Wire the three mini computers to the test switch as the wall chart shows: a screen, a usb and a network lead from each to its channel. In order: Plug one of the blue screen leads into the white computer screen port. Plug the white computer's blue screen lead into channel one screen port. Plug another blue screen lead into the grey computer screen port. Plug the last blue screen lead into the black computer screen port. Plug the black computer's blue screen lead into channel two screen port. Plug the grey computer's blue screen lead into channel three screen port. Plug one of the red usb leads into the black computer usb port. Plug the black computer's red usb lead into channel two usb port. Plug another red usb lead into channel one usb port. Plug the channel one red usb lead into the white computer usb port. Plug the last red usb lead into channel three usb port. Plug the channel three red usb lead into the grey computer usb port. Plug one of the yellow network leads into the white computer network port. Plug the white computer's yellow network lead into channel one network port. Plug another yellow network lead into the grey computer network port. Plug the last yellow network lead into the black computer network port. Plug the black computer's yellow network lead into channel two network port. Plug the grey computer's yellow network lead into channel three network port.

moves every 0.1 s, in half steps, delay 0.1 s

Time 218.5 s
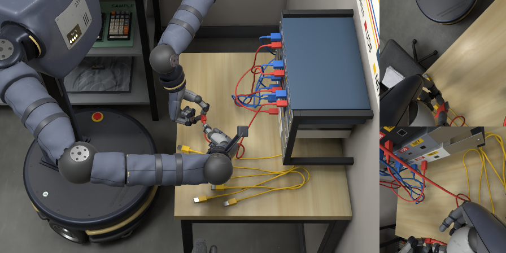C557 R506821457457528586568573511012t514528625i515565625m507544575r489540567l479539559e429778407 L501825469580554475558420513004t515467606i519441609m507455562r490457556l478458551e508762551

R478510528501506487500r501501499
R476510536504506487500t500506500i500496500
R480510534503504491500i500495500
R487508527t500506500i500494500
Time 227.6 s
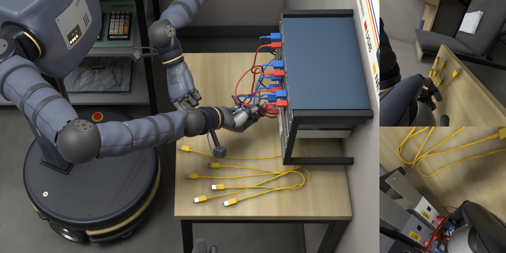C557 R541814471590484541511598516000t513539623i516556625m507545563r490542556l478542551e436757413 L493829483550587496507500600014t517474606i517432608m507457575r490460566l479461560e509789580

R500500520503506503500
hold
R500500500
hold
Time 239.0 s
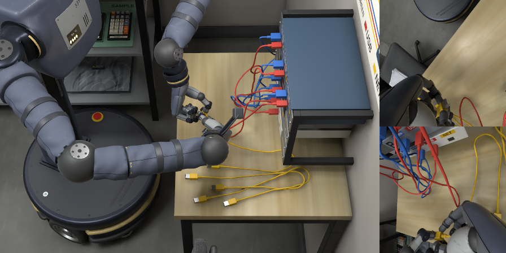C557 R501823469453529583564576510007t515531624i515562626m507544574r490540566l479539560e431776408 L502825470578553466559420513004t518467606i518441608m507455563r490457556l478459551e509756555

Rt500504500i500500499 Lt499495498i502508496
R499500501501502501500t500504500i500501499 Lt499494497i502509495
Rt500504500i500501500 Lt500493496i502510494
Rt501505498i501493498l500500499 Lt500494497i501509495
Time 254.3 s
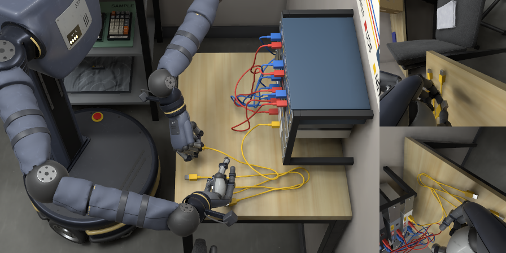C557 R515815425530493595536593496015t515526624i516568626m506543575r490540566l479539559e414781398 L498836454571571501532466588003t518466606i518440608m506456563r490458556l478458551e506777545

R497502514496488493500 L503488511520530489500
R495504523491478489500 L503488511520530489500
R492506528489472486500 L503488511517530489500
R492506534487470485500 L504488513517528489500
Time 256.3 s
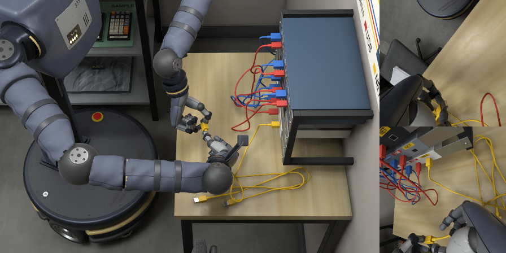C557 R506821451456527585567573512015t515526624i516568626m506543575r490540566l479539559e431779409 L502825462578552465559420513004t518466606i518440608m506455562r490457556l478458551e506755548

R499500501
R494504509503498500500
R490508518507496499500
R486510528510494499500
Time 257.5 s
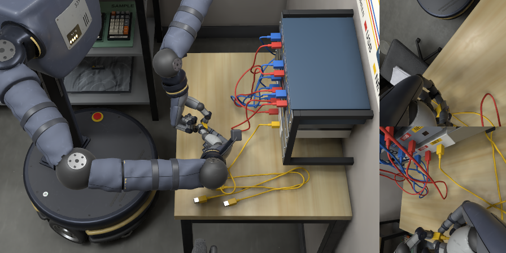C557 R502824459453522586567571519003t515533625i516559627m506543574r490540567l479539559e428783408 L502825462578552465559420513004t518466606i518441608m506455562r490457556l478458551e506755548

Rt502520493i504477491m500500497r500500497l500500498 Lt500493497i502509495
Rt504531486i507466483 Lt500492496i502510494
Rt504534484i508463480m500500497r500500497l500500497 Lt500493497i501508495
Rm500500497r500500497 Lt500498499i500503499
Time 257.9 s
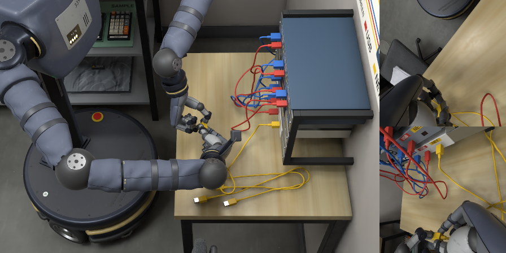C557 R501824459453521586567572519000t515535624i516557626m506543572r490541564l479539558e428783407 L502825462578552465559420513004t518467606i519441608m506455562r490457556l478458551e506755548

Rm500500497r500500497l501500498 L503500500500502500500t500501500i500499500
Rm500500497r500500497l501501498 Lt500502501i500497501
Ri508464480m500500497r500500497l501501498 Lt500504501i500496500
Lt500505500i500496500
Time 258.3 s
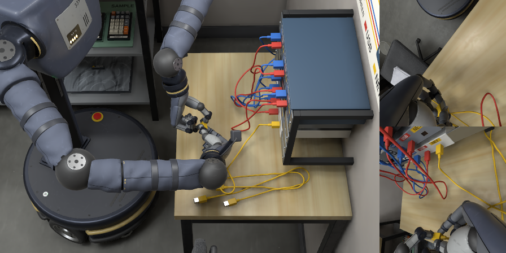C557 R501824459453521586567572519000t515534624i516556626m506544569r490541561l479540555e428783407 L502825462578552465559420512006t518468606i518439608m506455562r490457556l478458551e506755548

Rt505535483m500500497r500500497l500500498 L496498501499502499500t499506500i499494500m500501505r500502504l500502504
L486492506i499495500m500502507r500501503l500501503
Ri508464480m500500497r500501497l500500498 L477484511500500500500m500502508r500502507l501502506
L465476516m500500506r500501504l500500503
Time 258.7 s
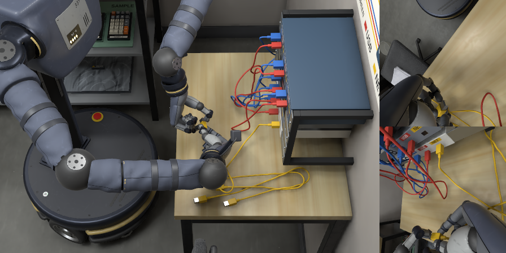C557 R501824459453521586567572519000t515534624i516556626m506544566r491541558l479540553e428783407 L500824463578552464559420512015t517474607i518432608m506457568r490458559l478460554e506754548

L461472517501498501500m500500505r500500504l500500503
Ri508463479m500501498r499501499l500501499 L466478514r500500502l500500502
L476486510m500500502r500500502
L489492506r500500502
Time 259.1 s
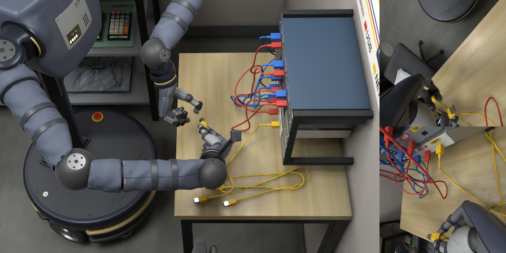C557 R501824459453521586567572519001t515534624i516556626m506544563r490542557l479541551e428783407 L493819466578552465559420512015t517475607i517432608m506457574r490459564l478460558e506751548

Lr500500502l500500501
Lr500501501
Lr500501501
hold
Ll501501501
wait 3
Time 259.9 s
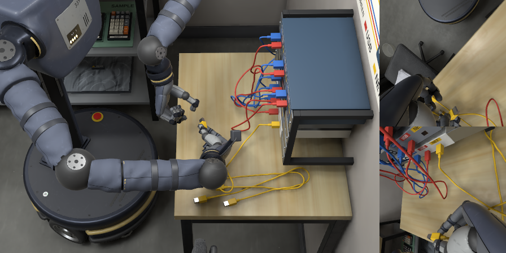C557 R501824459453521586567572519001t515534624i516556626m506545563r490542557l479541551e428783407 L492819466578552465559420512016t517475607i517432608m506457574r490460566l479461560e506751549

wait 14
R503496506506508500500 L500502503496494501500
R507490510511514500500 L499504507493486504500
R511484514516522501500 L499504513487478507500
R516480518521528501500 L500504514483472509500
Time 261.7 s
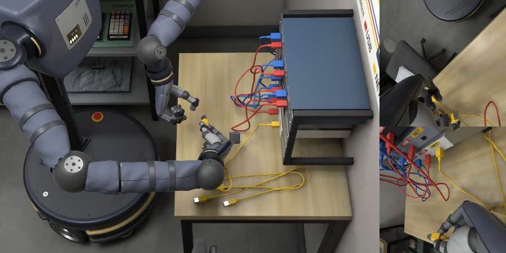C557 R503822461462515591569571517001t515534624i516556626m506545563r490542557l479541551e425785406 L492819468579553470560423522016t517475607i517432608m506457574r490460566l479461560e507752550

R517480520523530500500 L500508517482468510500e509512520
R516478521523530500500e472512486 L500508517483468511500e507512518
R516478521523530503500 L502506516483470511500
R517480522523530503500 L502506516482470510500
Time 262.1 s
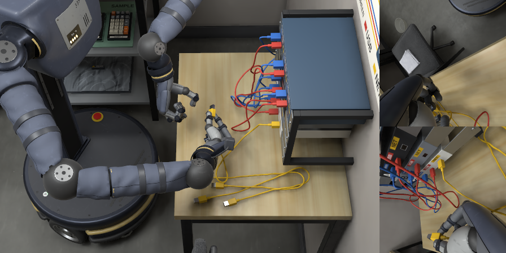C557 R508817466483499598572568513001t515534624i516556626m506545563r490542557l479541551e419788403 L492821472581556481558432546016t517475607i517432608m506457574r490460566l479461560e508755554

R517480522524532501500 L502508518482468510500
R516478524523532500500 L503506517480468511500
R514478523521530501500 L502506516480470511500
R516480524521530504500 L500506517482470510500
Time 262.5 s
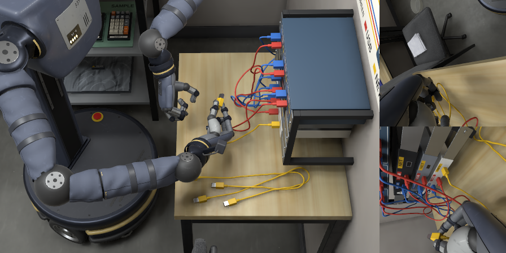C557 R512812471505482598574567508001t515534624i516556626m506545563r490542557l479541551e414792402 L493823476579561492550445567016t517475607i517432608m506457574r490460566l479461560e510760559

R519478524520530508500 L502506518482468510500
R517478525518528510500 L503506517482468510500
R516478524517526511500 L503508517483470511500
R516478524517526514500 L502508516483470511500
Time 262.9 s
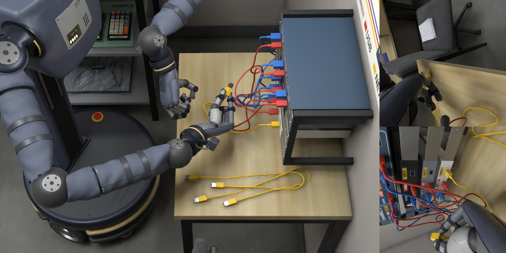C557 R517806476527470592570571503001t515535624i516556626m506545563r490542557l479541551e413793401 L493824480574567501536459584016t517475607i517432608m506457574r490460566l479461560e511766563

R517476525516526518500 L503506517482468510500
R517476528516524521500 L503504517482468510500e502516516
R516474527516522524500 L503506517482470510500e502518518
R517476525514522525500 L502506518483470509500
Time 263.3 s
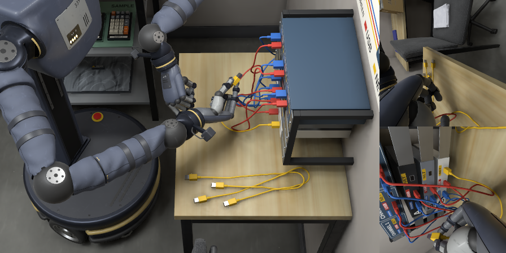C557 R521801481548465581558581500001t515535624i516556626m506545563r490542557l479541551e418782401 L494826484568573508518473595016t517475607i517432608m506457574r490460566l479461560e511771567

R517474525512522528500 L502508518483468511500
R517474525512520528500 L504506518483468511500
R517474525512520528500 L504506518482470510500
R519476527513522530500 L502506518482470510500
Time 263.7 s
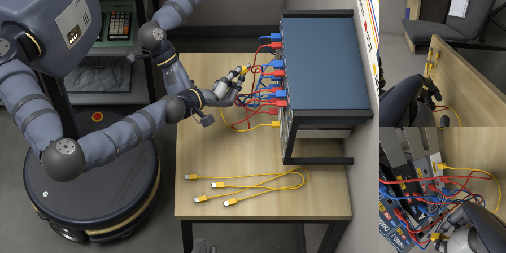C557 R526795487568471567538592501001t515535624i516556626m506545563r490542557l479541551e427761405 L494828488558581513494489599016t517475607i517432608m506457574r490460566l479461560e511777571

R519472527513522530500 L502506518482468510500
R519472527513520530500 L503506517483470509500
R521474524512522528500 L503506514487476507500
R527478521513524527500 L503504511492482506500
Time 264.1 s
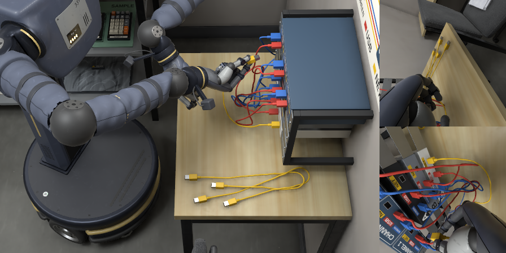C557 R531790491583481552518598505001t515535624i516556626m506545563r490542557l479541551e435741417 L494829492549586514474499597016t517475607i517432608m506457574r490460566l479461560e510782575

R533482518513524524500e526440565 L500500506494490503500
R538488512511526520500e525452566 L499500501e501496501
R537494505510524515500
R530496504507518510500
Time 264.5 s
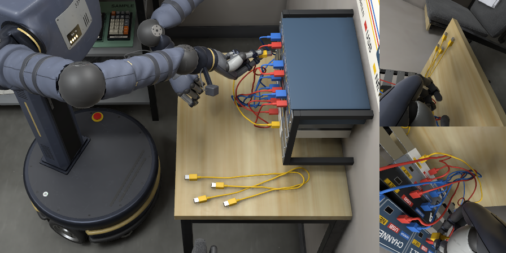C557 R539788493592489537507599511001t515535624i516556626m506545563r490542557l479541551e440730430 L494829492548587514471500596016t517475607i517432608m506457574r490460566l479461560e510782575

R516500501
R504500501501502501500
hold
hold
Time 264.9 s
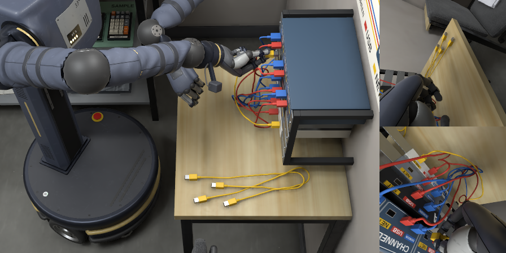C557 R541789493594490533506599513001t515535624i516556626m506545563r490542557l479541551e441728433 L494829492548586514471500596016t517475607i517432608m506457574r490460566l479461560e510782575

hold
R506500500
R511500500
R514500500
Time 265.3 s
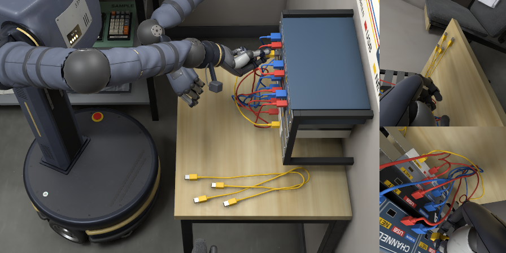C557 R542788493594490533506599513001t515535624i516556626m506545563r490542557l479541551e442728434 L494829492548586514471500596016t517475607i517432608m506457574r490460566l479461560e510782575

R513500501
R511500500
R508500497
R507498496
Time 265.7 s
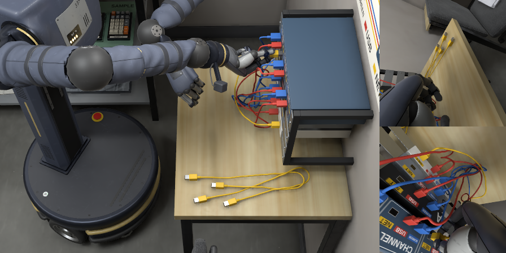C557 R544789493594491533506599513001t515535624i516556626m506545563r490542557l479541551e443728436 L494829492548586514471500596016t517475607i517432608m506457574r490460566l479461560e510782575

hold
hold
hold
R508498500507502499500
R513496498513502498500
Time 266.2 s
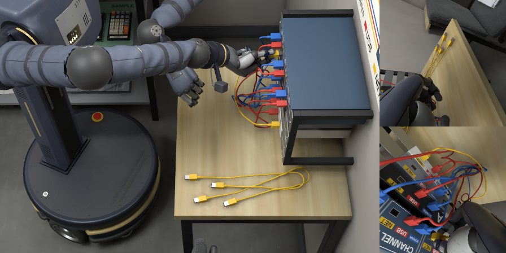C557 R544789493594490533506599513001t515535624i516556626m506545563r490542557l479541551e443730435 L494829492548586514471500596016t517475607i517432608m506457574r490460566l479461560e510782575

R520496494
R523496494503500500500
R527496496
R531496494
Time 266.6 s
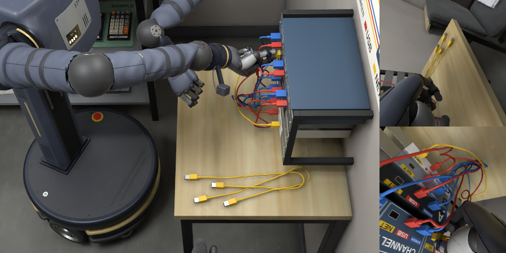C557 R546789493594489533505598518001t514535624i516556626m506545563r490542557l479541551e444731435 L493829492548586514472500596016t517475607i517432608m506457574r490460566l479461560e510782575

hold
hold
hold
hold
R513498496
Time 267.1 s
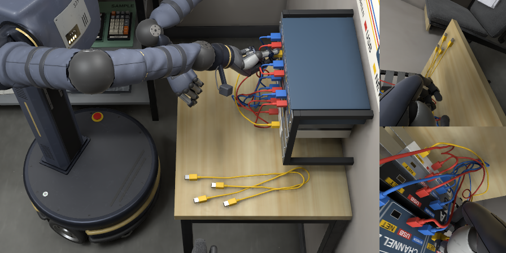C557 R547788493594489533505598518001t514535624i516556626m506545563r490542557l479541551e444731435 L493829492548586514472500596016t517475607i517432608m506457574r490460566l479461560e510782575

R506498497
R501498499
R496496499t505534485i508464480r500501499
Rt503523491i505475488m500500502r500500501l500500501
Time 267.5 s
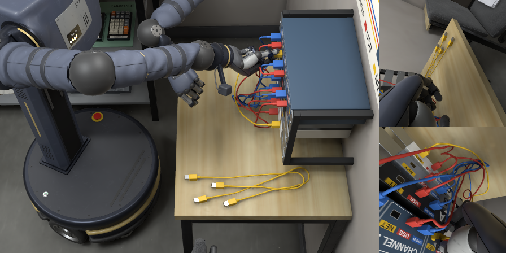C557 R546788493594489532505598518001t515535624i516556626m506545563r490542557l479541551e443731434 L494829492548586514471500596016t517475607i517432608m506457574r490460566l479461560e510782575

Rt501501499i501500498m500499507r500497503l500499503
R497498500501502499500t500485500i499517499m500500507r500497507l500499505
Rt500481501i499519499m500499509r500498508l500499504
R499500499500502500500t500482500i499519499m500500507r500500507
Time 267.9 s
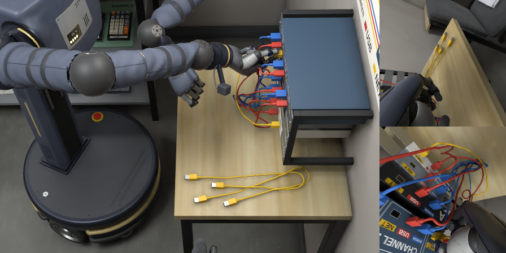C557 R546788493594488531506598519017t515525624i515569625m507544570r490540563l478540556e443731434 L494829492548586514471500596016t517475607i517432608m506457574r490460566l479461560e510782575

R497498500t500493500i500508500m499499506l500500502
R480498500499496499500i500501500m499500505r500501501
R460498498497492497500t500502500l500500502
R442498493494488494500i500498500
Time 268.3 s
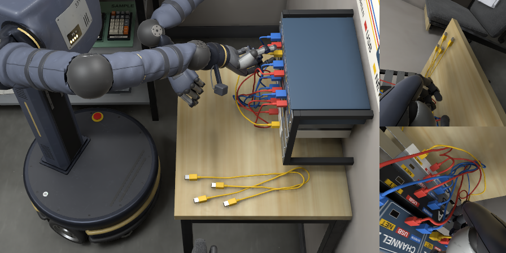C557 R542788493593488534506598517027t515517624i515577625m506543577r490540566l478540558e441731430 L494830492548586514471500596016t517475607i517432608m506457574r490460566l479461560e510782575

R431496491493486493500m500500499
R432496486494484492500
R443496478496482490500t500504500i500496500m500500498l501499501
R459500462496476487500t500505500i500496500
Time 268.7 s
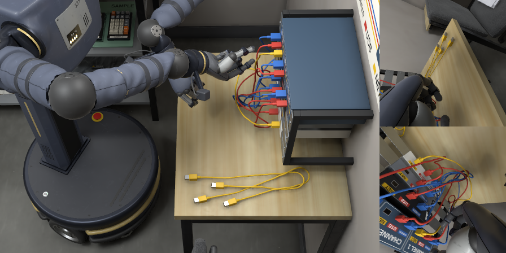C557 R528787490588484545511598514025t515519624i515575625m506543576r490540566l478540559e432734418 L494829492548586514472500596016t517475607i517432608m506457574r490460566l479461560e510782575

R473502448496472484500i500496500m500500499l501499501
R484504434497468483500t500504500i500496500
R491502427496468482500t500503500i500496500
R494504424496466482500t500504499i500496499m500501499
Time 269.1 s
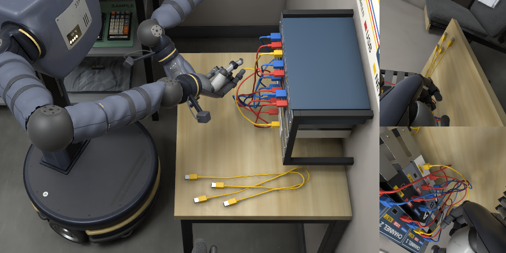C557 R523787477573476564519597514017t515524624i516570625m506543575r490540566l479539559e420744405 L494829492548586514472500596016t517475607i517432608m506457574r490460566l479461560e510782575

R495504425496466482500t501515496i501486496m500500497r500500498l500500498
R495502425494468480500t500503499i500497499m500501500r500499500l501500500e477544478
R495502428493468482500t501509498i501491498m500500499r500500498l500500499e487530487
R495500428490468482500t499496502i499504502m500500502r500500501l500500501e496526493
